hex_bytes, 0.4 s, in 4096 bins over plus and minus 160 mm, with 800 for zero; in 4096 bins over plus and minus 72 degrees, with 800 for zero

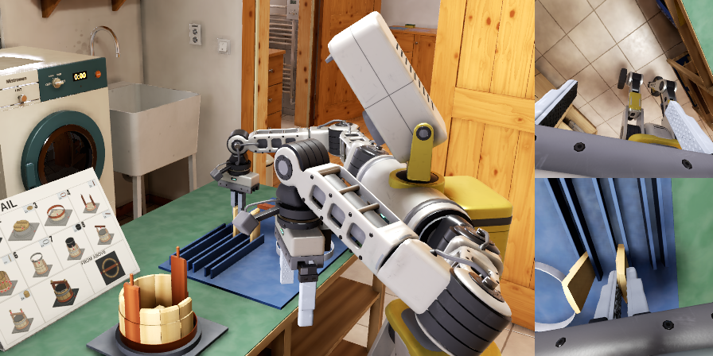R -67 717 1679, 0 100 0, -86 0 52, 9. L 54 487 827, 0 100 0, -19 0 98, 110. Base. Camera 1638, 1 34 94, 100 -2 0

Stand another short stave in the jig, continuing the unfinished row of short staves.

8647DA59E8037FF7EBFFF800800800800800800000800800800
